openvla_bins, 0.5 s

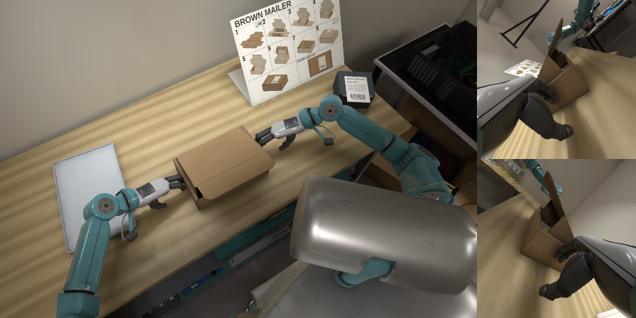R 105 -40 1022, -33 51 80, -93 -4 -36, 64, tips 15 7 124, 22 86 126, 5 87 126. L -197 110 943, 27 27 92, -70 72 0, 61, tips 15 -10 124, 21 -84 125, 4 -87 126. Base. Camera 913, -1 -49 -87

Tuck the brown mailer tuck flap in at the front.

148 93 91 128 128 128 169 128 128 128 127 123 129 127 125 128 107 115 80 128 128 128 160 128 128 128 128 128 128 128 137 128 128 128 128
